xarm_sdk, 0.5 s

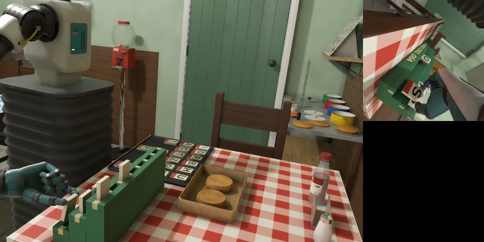R 434 -444 102, 99 13 -9, -14 99 -7, 19, tips 15 22 124, 15 67 125, 7 45 63, -10 43 56, -22 42 51. Base. Camera 916 -933 498, -38 88 -29, 90 42 7
arm.set_servo_cartesian([434.2, -444.3, 101.8, -142.1, 83.1, -134.2])
arm.set_gripper_position(171)
arm.move_thumb(14.9, 21.7, 124.3)
arm.move_index(15.3, 67.0, 125.4)
arm.move_middle(6.9, 45.2, 62.6)
arm.move_ring(-10.0, 42.9, 55.6)
arm.move_little(-22.0, 42.0, 50.6)
base.move(0.0, 0.0, 0.0)

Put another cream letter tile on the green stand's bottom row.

arm.set_servo_cartesian([439.9, -441.5, 91.1, -147.1, 83.3, -139.2])
arm.set_gripper_position(38)
arm.move_thumb(16.0, 40.2, 119.7)
arm.move_index(17.2, 50.2, 120.6)
arm.move_middle(6.9, 44.4, 63.1)
arm.move_ring(-10.2, 43.2, 55.6)
arm.move_little(-21.4, 41.2, 51.0)
